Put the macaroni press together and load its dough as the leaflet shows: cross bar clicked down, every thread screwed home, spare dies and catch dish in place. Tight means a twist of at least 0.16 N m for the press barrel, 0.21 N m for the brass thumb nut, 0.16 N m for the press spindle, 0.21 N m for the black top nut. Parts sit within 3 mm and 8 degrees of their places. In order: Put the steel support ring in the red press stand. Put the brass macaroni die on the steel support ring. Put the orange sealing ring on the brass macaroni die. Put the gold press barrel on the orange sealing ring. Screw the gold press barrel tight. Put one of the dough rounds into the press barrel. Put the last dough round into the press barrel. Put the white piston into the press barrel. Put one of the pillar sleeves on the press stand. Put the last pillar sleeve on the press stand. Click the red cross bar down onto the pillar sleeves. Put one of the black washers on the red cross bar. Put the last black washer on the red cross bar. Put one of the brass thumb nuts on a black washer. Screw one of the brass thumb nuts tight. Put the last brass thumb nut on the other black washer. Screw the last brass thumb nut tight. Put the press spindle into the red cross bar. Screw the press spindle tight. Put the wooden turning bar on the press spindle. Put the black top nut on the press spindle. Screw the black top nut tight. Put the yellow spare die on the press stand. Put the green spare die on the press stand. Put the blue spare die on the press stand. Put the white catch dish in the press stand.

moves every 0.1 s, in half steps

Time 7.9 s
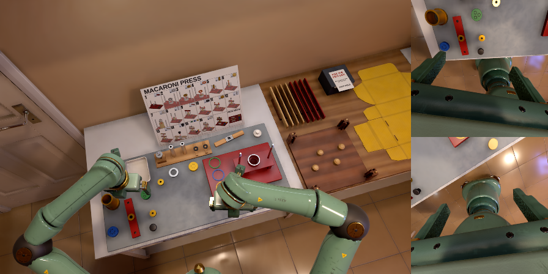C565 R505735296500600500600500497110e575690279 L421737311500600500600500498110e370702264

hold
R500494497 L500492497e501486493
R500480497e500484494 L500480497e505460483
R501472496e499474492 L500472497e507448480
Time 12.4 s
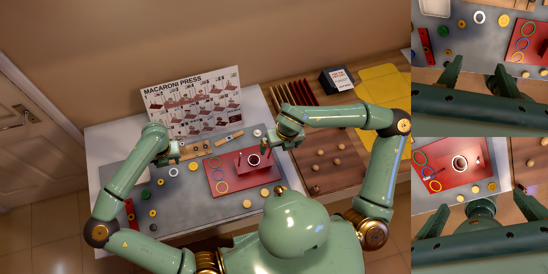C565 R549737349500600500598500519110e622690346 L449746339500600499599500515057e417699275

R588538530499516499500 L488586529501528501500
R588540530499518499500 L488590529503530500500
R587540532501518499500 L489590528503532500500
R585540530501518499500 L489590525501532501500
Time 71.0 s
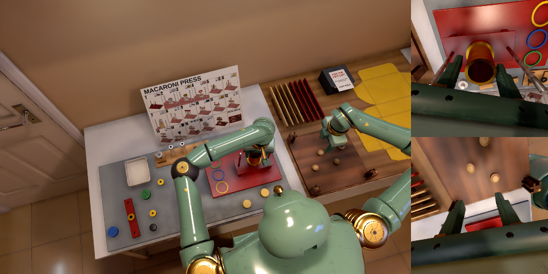C565 R599767367500600500515500401052e661718329 L531773357500600500400500494056e468723325

L499498499503394500500
L499498499500396500500
L501498499500394500500
L501498499500394500500
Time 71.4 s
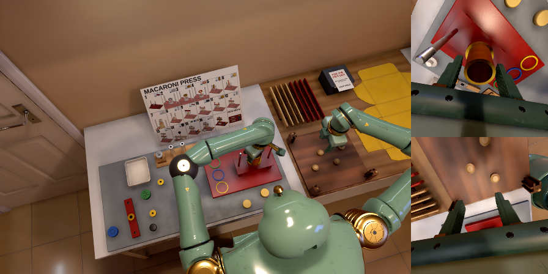C565 R599767367500600500515500401052e661718329 L531773357499600500436500423056e468714324

L500498497501394499500
L499498499501394499500
L500498500500394500500
L500498500500394500500
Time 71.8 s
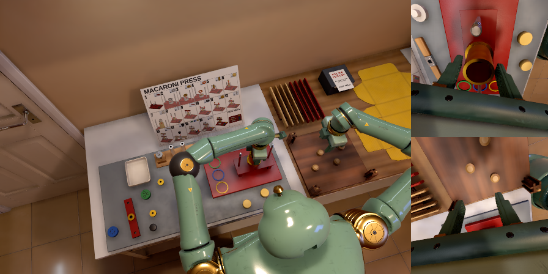C565 R599767367500600500515500401052e661718329 L531773357499600500513500401056e470705322

L500498500501394499500
L499498499501396499500
L500498497500394500500
L500498497500394500500e528460487
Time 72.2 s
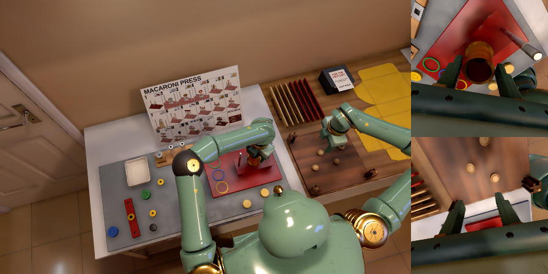C565 R599767367500600500515500401052e661718329 L531773357500600500582500442056e474697319

L500498500501394499500e519472490
L500498500501394499500e504490496
L499500499501394499500e499498499
L499500499501394499500e499498499
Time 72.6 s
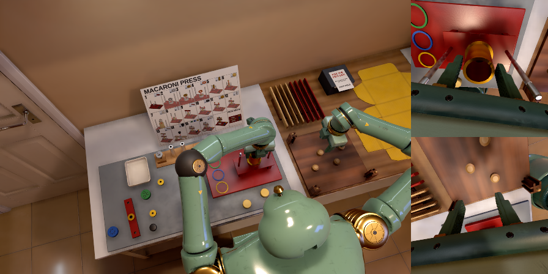C565 R599767367500600500515500401052e661718329 L531773357500600500598500520056e476693318

L500498500500396500500e499504501
L500498500500394500500e504492496
L500500497501400499485
L500498497501434499500
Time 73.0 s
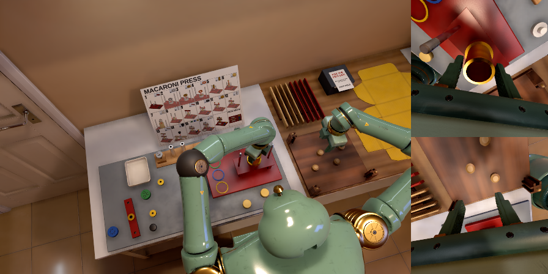C565 R599767367500600500515500401052e661718329 L531773357500600500554500584046e478691317

L500498500500470500500
L500498500500496500500
L501498499500516500500
L501498499500554500500
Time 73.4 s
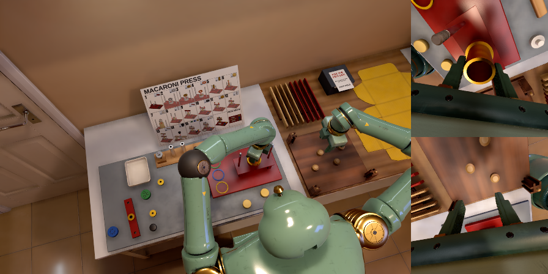C565 R599767367500600500515500401052e661718329 L531773357500600500547500588047e478690317

L501498499500590500500
L501500499499606501500
L501500499497608500500
L501500499497608500500
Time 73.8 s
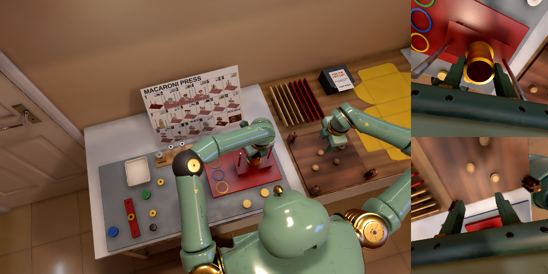C565 R599767367500600500515500401052e661718329 L531773357500600501595500532047e473698320

L501500499497606500500
L501500499499606501500
L501500499499608501500
L501500499499608501500
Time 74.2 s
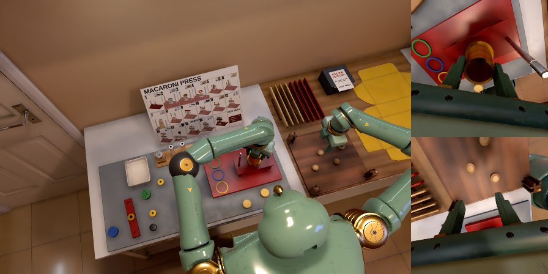C565 R599767367500600500515500401052e661718329 L531773357500600500588500453047e469708322

L501500499500606500500
L501500499500606500500
L501500499500606500500
L501500499500606500500
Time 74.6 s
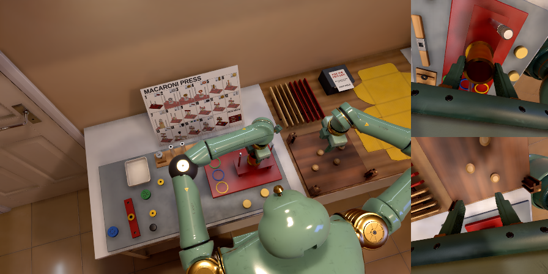C565 R599767367500600500515500401052e661718329 L530773357500600500525500403047e467717324

L501500499500606500500
L501500499500608500500
L501500499500608500500
L504500498499606501500
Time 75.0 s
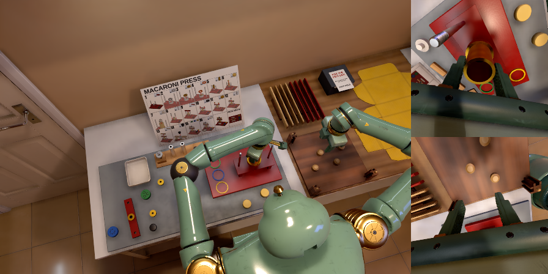C565 R599767367500600500515500401052e661718329 L530773358500600501446500416047e467726325

L504500498497606500500
L504500498497606500500
L503500497499606499500e508544499
L503500497500606500500
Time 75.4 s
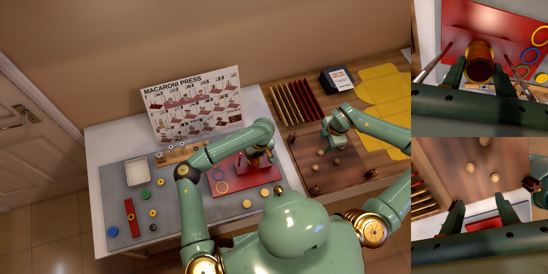C565 R599767367500600500515500401052e661718329 L530773358500600500402500482047e469734325

L504500498500608500500
L504500498500608500500
L504500498500606500500e506510500
L504500498500606500500e501496501
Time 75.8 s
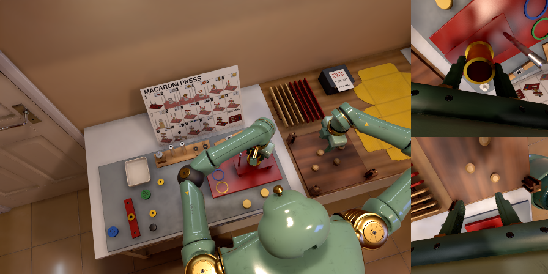C565 R599767367500600500515500401052e661718329 L530773358500600501415499552047e471740324

L504500498499606501500e503500500
L504498498499608501500e506506500
L504498498500608500500e506508500
L504498498499606499500
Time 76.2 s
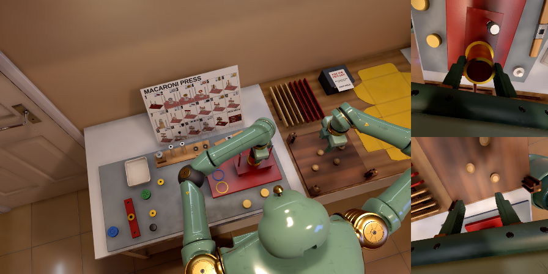C565 R599767367500600500515500401052e661718329 L530773358499600501490499600047e471741324

L504498498499598499500
L504498498499562499500
hold
hold
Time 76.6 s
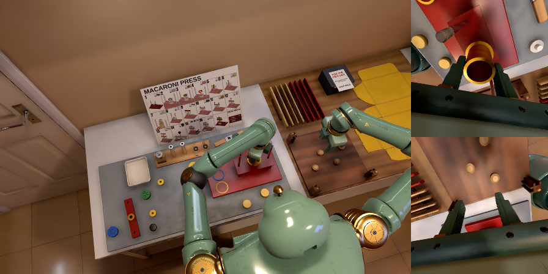C565 R599767367500600500515500401052e661718329 L530773358499600501537500593047e473744324

hold
L501500499500500500500
hold
hold
hold
L500500500500500500500
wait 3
L501500499500492500510
L504500498499480499500
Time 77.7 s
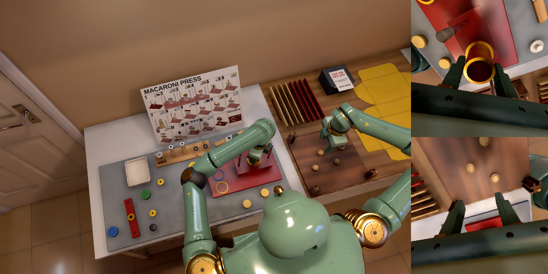C565 R599767367500600500515500401052e661718329 L530773358499600501535500594057e473744324

L504498498500446500500
L503498497500410500500
L499498499501396499500
L499498499501396499500
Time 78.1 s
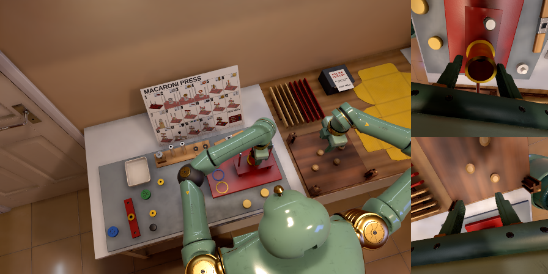C565 R599767367500600500515500401052e661718329 L531773358500600500477500597057e470738325

L499498499500396500500e490466502
L499498499500394500500
L500498500500394500500
L500498500501396501500
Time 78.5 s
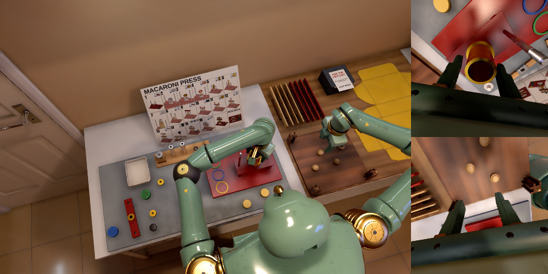C565 R599767367500600500515500401052e661718329 L531773358500600500414500550057e468730325

L500498497501396501500
L500498497501396499500
L500500500501396499500
L500500500500394500500
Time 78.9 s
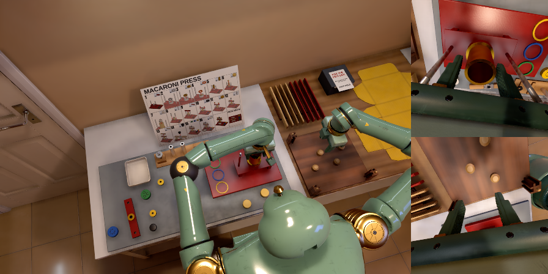C565 R599767367500600500515500401052e661718329 L531773357500600500404500472057e467721324

L500498497500394500500
L500498497500396500500
L499498499500396500500
L500498500501396499500
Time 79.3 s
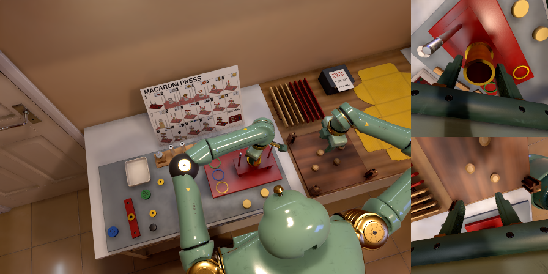C565 R599767367500600500515500401052e661718329 L531773357499600500455500411057e468712323

L500498500501396499500
L500498497500396500500
L501498499500394500500
L500498500500400500485
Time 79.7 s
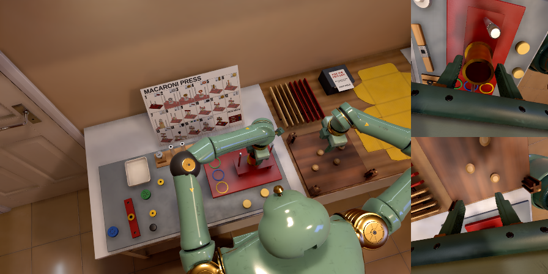C565 R599767367500600500515500401052e661718329 L531773357500600500534500406057e471703321

L499498499500434500500
L500498497500470500500
L500498497500496500500
L501498496500518500496
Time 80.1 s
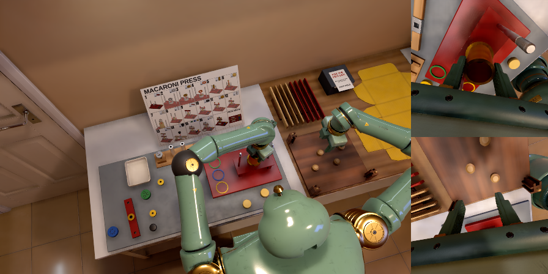C565 R599767367500600500515500401052e661718329 L531773357500600500561500421046e472700320

L501500496500550500500
L501500496500580500500
L503500497500594500500
L503500497500596500500
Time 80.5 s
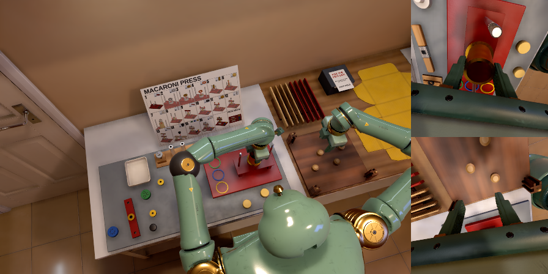C565 R599767367500600500515500401052e661718329 L531773357500600500513500401045e470706322

L503500497500596500500e492530506
L503500497500596500500
L503500497500598500500
L503500497500598500500
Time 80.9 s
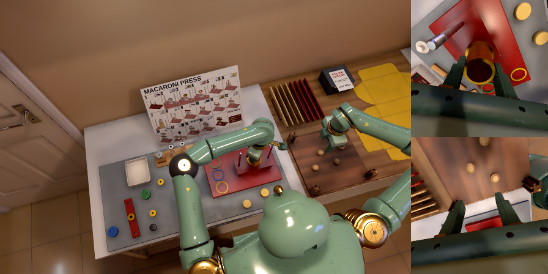C565 R599767367500600500515500401052e661718329 L531773357499600500444500417045e468713323

L503500497499596499500
L503500497497596500500
L503500497497596500500
L503500497497596500500
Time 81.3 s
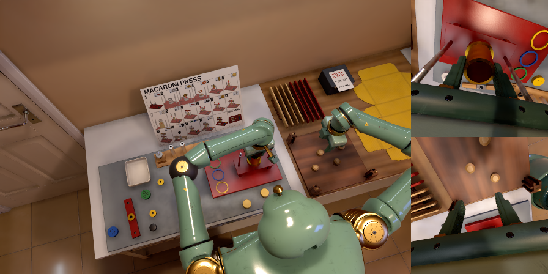C565 R599767367500600500515500401052e661718329 L530773357500600500403500475045e467722324

L504500498500596500500
L504500498500594500500
L504500498500580500500
L504500498500564500500
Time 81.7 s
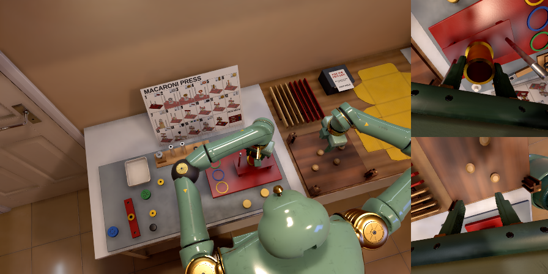C565 R599767367500600500515500401052e661718329 L530774358500600500409500541045e468729325

L504498498500558500500
L504498498500554500500
L504498498500534500500
hold
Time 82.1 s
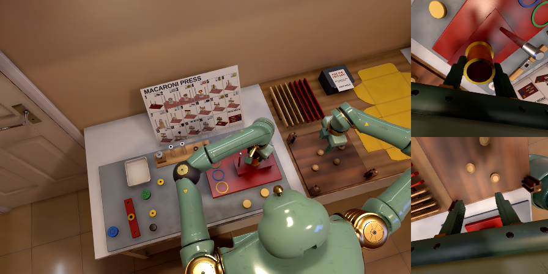C565 R599767367500600500515500401052e661718329 L530774358500600500428500569045e468732325

hold
L501498499500500500500
hold
hold
hold
L501498499
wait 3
L501498499500500500512
hold
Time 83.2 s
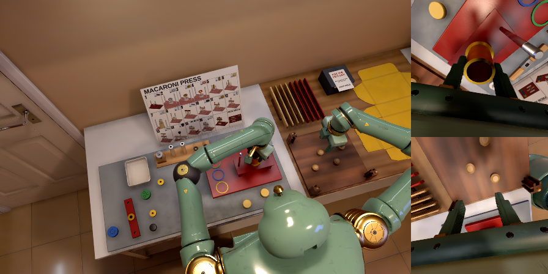C565 R599767367500600500515500401052e661718329 L530774358500600500428500569050e468732325

hold
L499500499
hold
R488504489500496500500 L500484500500502500500
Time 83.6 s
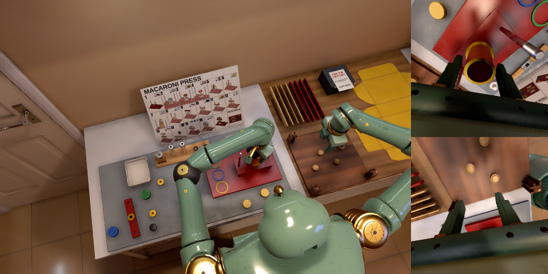C565 R599767367500600500515500401052e661718329 L530774357500600500428500569057e468732325

R467510476500488500500 L501458499500502500493
R447516461500478500500 L496436496
R435524450500470500500 L484424494
R430526449500466500500 L462428485
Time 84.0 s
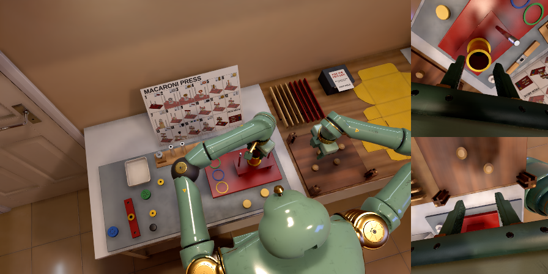C565 R588771360501600500530500405052e657718334 L529761357500600500428500570050e467722324

R432524450500466500500 L439440478
R433522452499466501500 L420456469
R438524453499464501500 L409470464
R441524455499464501500 L404480463
